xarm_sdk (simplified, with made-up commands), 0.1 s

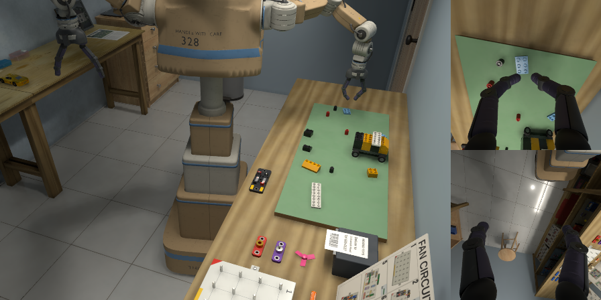R 403 -370 404, 0 0 -100, 0 100 0, 126, tips 0 -74 146, 0 74 147. L -143 634 99, 0 0 -100, 3 100 0, 17, tips 0 17 146, 0 -17 147. Base. Camera 1495 220 892, -82 -9 -57, -11 99 0
right.set_servo_cartesian([403.1, -369.6, 404.1, 179.9, 0.1, 180.0])
right.set_gripper_position(850)
right.move_thumb(0.0, -74.4, 146.1)
right.move_index(0.0, 73.6, 146.7)
left.set_servo_cartesian([-142.6, 634.4, 98.9, -179.8, -0.1, 178.5])
left.set_gripper_position(115)
left.move_thumb(0.0, 17.1, 146.0)
left.move_index(0.0, -16.6, 147.0)
base.move(0.0, 0.0, 0.0)

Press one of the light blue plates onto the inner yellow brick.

right.set_servo_cartesian([403.4, -369.2, 404.0, 179.9, 0.0, 180.0])
left.set_servo_cartesian([-150.4, 626.2, 79.6, -179.8, 0.3, 178.9])
left.set_gripper_position(120)
left.move_thumb(0.0, 16.7, 146.0)
left.move_index(0.0, -16.9, 147.1)
base.move(-0.2, 0.1, 0.0)
